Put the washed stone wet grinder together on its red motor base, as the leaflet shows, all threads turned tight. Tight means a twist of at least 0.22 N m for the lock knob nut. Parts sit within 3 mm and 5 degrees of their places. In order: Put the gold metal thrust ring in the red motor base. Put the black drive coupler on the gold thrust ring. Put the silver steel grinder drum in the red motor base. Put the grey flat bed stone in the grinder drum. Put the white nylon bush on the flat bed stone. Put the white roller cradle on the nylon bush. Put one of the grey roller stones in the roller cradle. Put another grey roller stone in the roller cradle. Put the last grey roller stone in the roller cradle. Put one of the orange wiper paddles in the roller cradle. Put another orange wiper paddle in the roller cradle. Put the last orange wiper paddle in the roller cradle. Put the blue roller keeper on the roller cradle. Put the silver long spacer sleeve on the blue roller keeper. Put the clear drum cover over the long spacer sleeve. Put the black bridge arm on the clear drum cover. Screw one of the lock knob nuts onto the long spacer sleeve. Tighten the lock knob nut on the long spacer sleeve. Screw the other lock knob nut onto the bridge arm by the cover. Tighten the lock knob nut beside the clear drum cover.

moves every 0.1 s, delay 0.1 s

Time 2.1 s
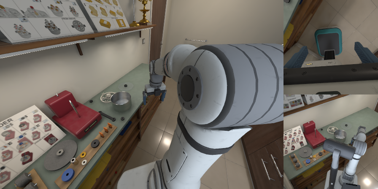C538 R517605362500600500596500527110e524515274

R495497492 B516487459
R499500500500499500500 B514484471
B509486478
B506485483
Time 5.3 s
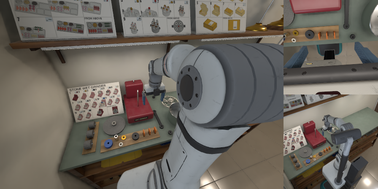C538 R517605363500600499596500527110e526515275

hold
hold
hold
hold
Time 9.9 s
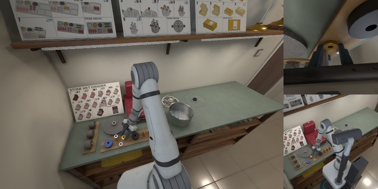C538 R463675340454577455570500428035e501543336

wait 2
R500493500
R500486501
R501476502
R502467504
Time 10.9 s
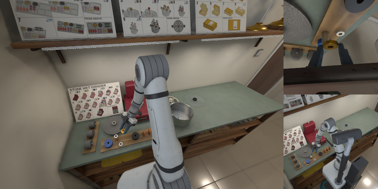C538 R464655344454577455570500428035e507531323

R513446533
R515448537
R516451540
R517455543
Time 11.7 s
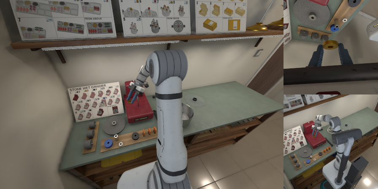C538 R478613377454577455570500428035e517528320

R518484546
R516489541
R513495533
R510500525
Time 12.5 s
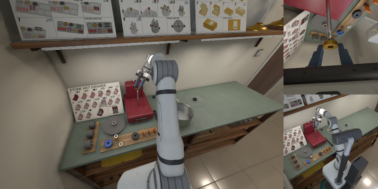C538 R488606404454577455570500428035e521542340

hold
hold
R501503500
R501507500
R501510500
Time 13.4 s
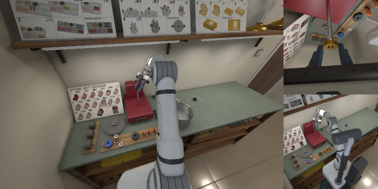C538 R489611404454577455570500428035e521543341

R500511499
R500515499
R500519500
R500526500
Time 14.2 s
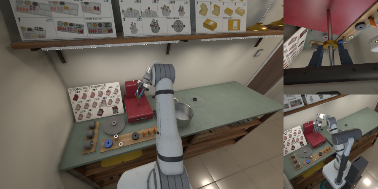C538 R489630404454577455570500429035e521548346

R500536500
R501534499
R501531499
R500524500
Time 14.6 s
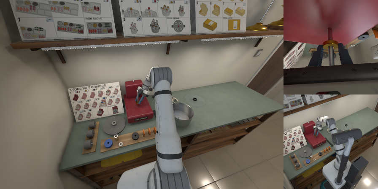C538 R489646404454577455570500429035e520554351

R500517500
R500510500
R500506499500500500511
hold
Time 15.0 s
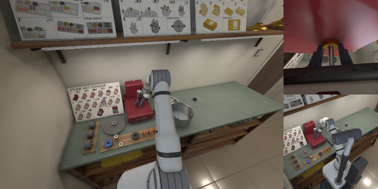C538 R489655404454577455570500428035e520558353

hold
hold
hold
hold
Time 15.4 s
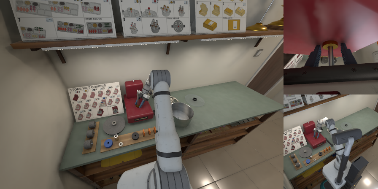C538 R489655404454577455570500428045e520558354

R500493500
R500485500
R501475500
R501469499
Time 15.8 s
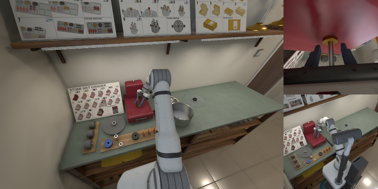C538 R489651404454577455570500428046e520557353

R500463500
R499459500
R500455500
R500453499500499500523
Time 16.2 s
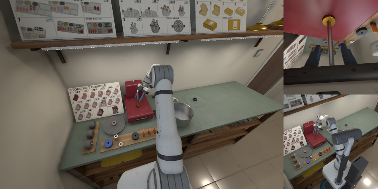C538 R489634404454577455570500428046e521550347

R500451495500496500500
R499451489500492501500
R499460474499489500500
R498474459499487500500
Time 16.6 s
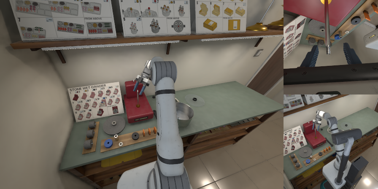C538 R489614400458577452575500434063e520543341

R497493450500486500500
R497511448500485500500
R498524450499484500500
R498530453499483500500
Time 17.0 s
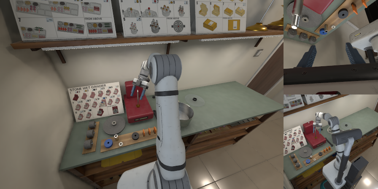C538 R487613379469577444588500452069e518533329

R498535456500483500500
R499538459500483500500
R499540462500483500500
R498542465500484500500
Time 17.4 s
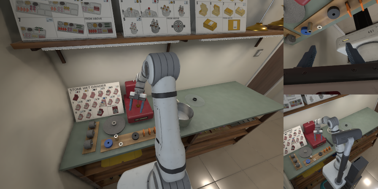C538 R487629360484577438597500476069e514530323

R498544467500485499500
R499545470500486499500
R499544475500488500500
R500542481500490500500
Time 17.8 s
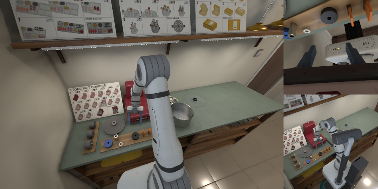C538 R486648347499576435600500498069e507533326

R500535488500493500500
R500527493501495500500
R500519497
R500512499
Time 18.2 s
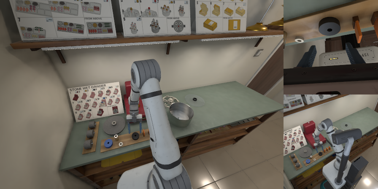C538 R486662342505577436600500508069e502539332

R500505500
hold
R500500500
hold
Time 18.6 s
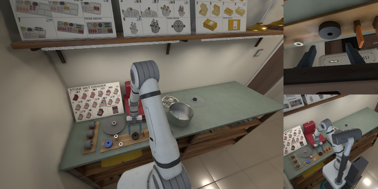C538 R486665342505577436600500508069e501541334

R500501500
R500505500
R500511501
R500516501
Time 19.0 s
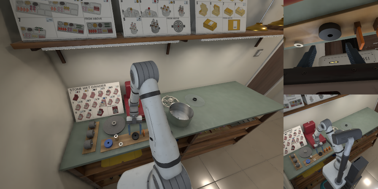C538 R486666342505577436600500508069e500541335

R501518501
R501516500
R500512500
R499507500
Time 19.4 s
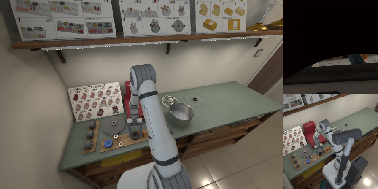C538 R486673342505577436600500507069e499546339

R500503500
hold
R500500500
R500500500499500500475
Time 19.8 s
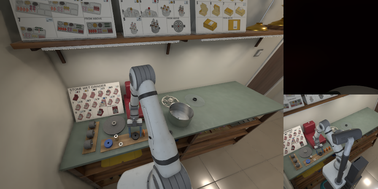C538 R486675342505577436600500508069e498547340

hold
hold
hold
hold
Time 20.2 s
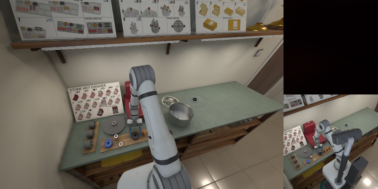C538 R486675342505576435600500508056e498548341

hold
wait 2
R500494500
R500486500500501500500
R500477501500503500500
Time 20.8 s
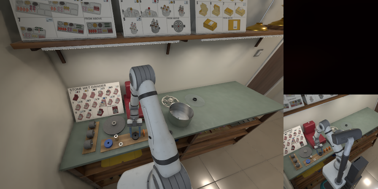C538 R486674342505576435600500507054e499547340

R500469503500505500500
R500460508500508500500
R501453512500511500500
R501448518499513500500
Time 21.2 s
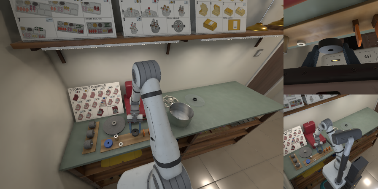C538 R486661344500577436600500500054e503539333

R501446525499515500500
R501447531500517500500
R502448534500518500500
R502450538499518500500
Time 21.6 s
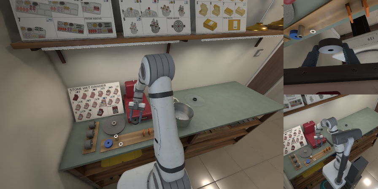C538 R487638354486577437597500478054e512531324

R502453542500518500500
R502457546500518500500
R502460547500518501500
R502468549500517501500
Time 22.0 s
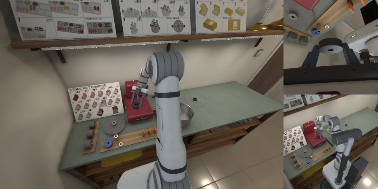C538 R487617372470577443588499453054e517530324

R502475550500515500500
R502482547500512500500
R502488543500509500500
R501495535500507500500
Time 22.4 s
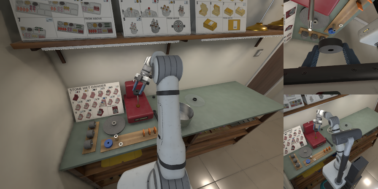C538 R489605392458577451576500435054e520536332

R501500526500505500500
R501504514500503501500
R500506505
R500504501500501500500
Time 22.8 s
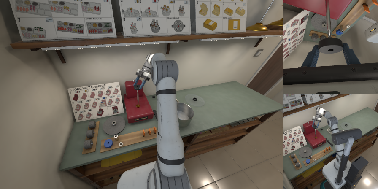C538 R489605404454576454570500429054e521542340

R500502500
hold
hold
R500503499
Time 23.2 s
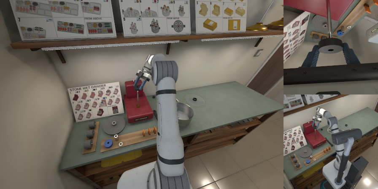C538 R489606405454576455570500428054e521543340

R500507499
R500510499
R500511500
R500511500
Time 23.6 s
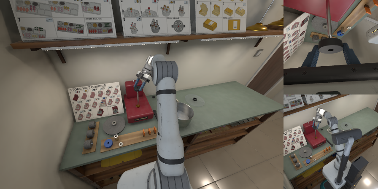C538 R489609404454576455570500428054e521543341

R500510500
R500510500501500500500
R500511500
R500513499
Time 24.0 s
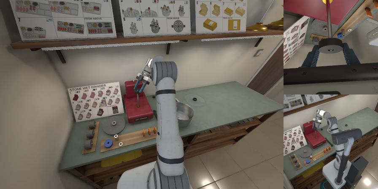C538 R489613404454577455570500428054e521544342

R500518500
R500525500
R500531500
R500534500
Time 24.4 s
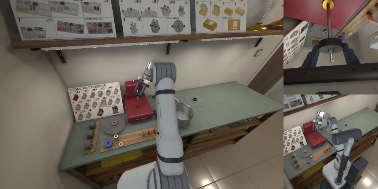C538 R489622404454577455570500428054e521546344

R501535500
R501537500
R500536500
R500534500
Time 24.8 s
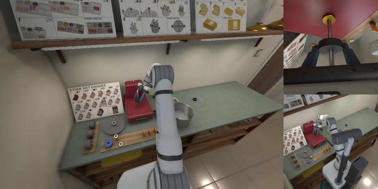C538 R489637405454577455570500429054e521551348

R500530500
R500522500
R500515500
R500509499
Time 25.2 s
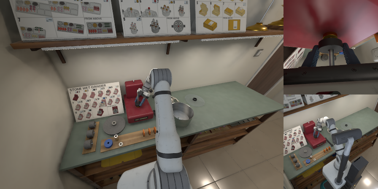C538 R489650405454577455570500428054e521557352

R500506499500500500512
hold
hold
R500500500
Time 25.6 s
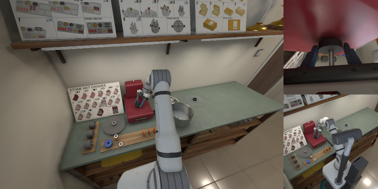C538 R489653404454577455570500428063e520558353

hold
hold
R503494503
R506487506
R510478509
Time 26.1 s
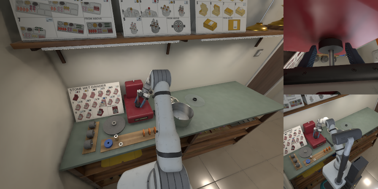C538 R489652405454577455570500429066e521558353

R514473510500501500460
R525470507501503499460
R536472500502505498460
R547481488503506497460
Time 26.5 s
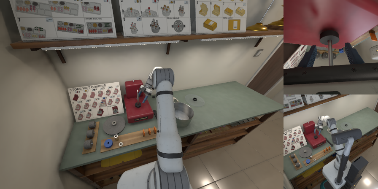C538 R496642409454577456568500427062e525555351

R553492478503507496500
R555498473503508496500
R554501471503509496500
R554502471503509495500
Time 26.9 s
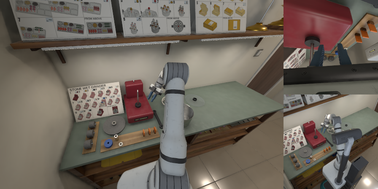C538 R518637401453581465560501420026e535544341

R555502471502509494500
R555502471502510494500
R555503471503510494500
R555503471503509494500
